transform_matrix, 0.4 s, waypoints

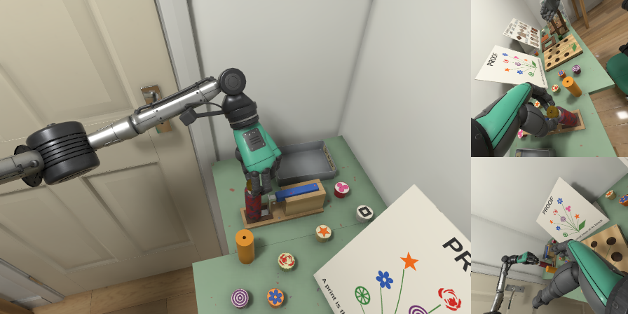R 441 -46 241, -13 99 10, 95 15 -26, 96, tips 15 -12 123, 21 106 124, 4 106 125, -13 107 122, -28 104 102. L 547 366 152, -1 2 -100, -28 96 2, 22, tips 15 -29 124, 24 -67 125, 7 -65 125, -10 -40 64, -22 -39 58. Base. Camera 473 -11 691, 7 65 -76, 98 -19 -7
right matrix: 0.273 0.954 -0.126 0.441 -0.060 0.148 0.987 -0.046 0.960 -0.262 0.097 0.241; gripper: 0.096; thumb: 0.015 -0.012 0.123; index: 0.021 0.106 0.124; middle: 0.004 0.106 0.125; ring: -0.013 0.107 0.122; little: -0.028 0.104 0.102
left matrix: -0.961 -0.275 -0.006 0.547 -0.275 0.961 0.018 0.366 0.000 0.019 -1.000 0.152; gripper: 0.022; thumb: 0.015 -0.029 0.124; index: 0.024 -0.067 0.125; middle: 0.007 -0.065 0.125; ring: -0.010 -0.040 0.064; little: -0.022 -0.039 0.058
base: 0.000 0.000 0.000

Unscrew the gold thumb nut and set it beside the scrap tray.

right matrix: 0.273 0.954 -0.126 0.440 -0.059 0.148 0.987 -0.046 0.960 -0.262 0.097 0.241
left matrix: -0.394 -0.919 -0.008 0.544 -0.919 0.394 0.010 0.365 -0.006 0.011 -1.000 0.151; gripper: 0.007; thumb: 0.016 -0.035 0.123; index: 0.023 -0.064 0.124; middle: 0.007 -0.062 0.124; ring: -0.010 -0.040 0.061; little: -0.020 -0.040 0.055
